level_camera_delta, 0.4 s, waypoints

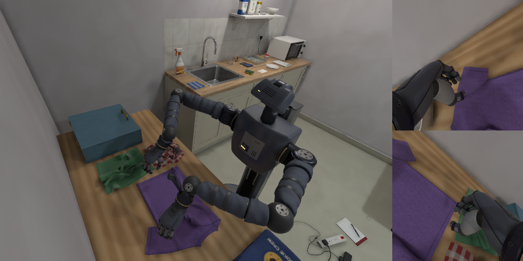R -155 801 650, 0 100 0, -77 0 -63, 26, tips 15 28 124, 21 67 125, 4 69 125, -12 69 122, -27 71 109. L -45 792 354, 1 100 0, 68 0 73, 26, tips 15 -27 124, 21 -69 126, 4 -68 125, -13 -69 122, -28 -71 109. Base. Camera 1690, 5 62 78, 100 -9 0

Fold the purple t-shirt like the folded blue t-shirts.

R444534462500494501503t500498500i500501500m500500500r500500500l500500500 L438544459500506501502t500502500i500501500m500500501r500500500l500500500 B500500500
